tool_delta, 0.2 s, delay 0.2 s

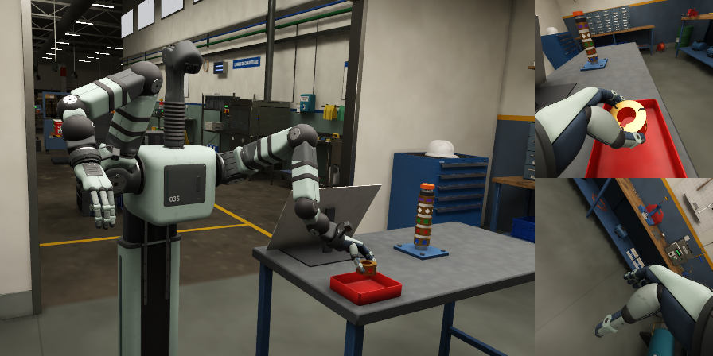R -341 251 924, 0 100 0, 65 0 -76, 81, tips 13 -10 103, 18 89 104, 3 90 105, -11 90 102. L 322 464 1289, 51 76 -39, -61 0 -79, 51, tips 13 -7 105, 20 -70 105, 5 -71 105, -9 -36 46. Base. Camera 546, 1 16 99, 100 -5 0

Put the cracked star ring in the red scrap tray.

R500500500 L482500520500500500485t503468493i499513498m500518495r500500500
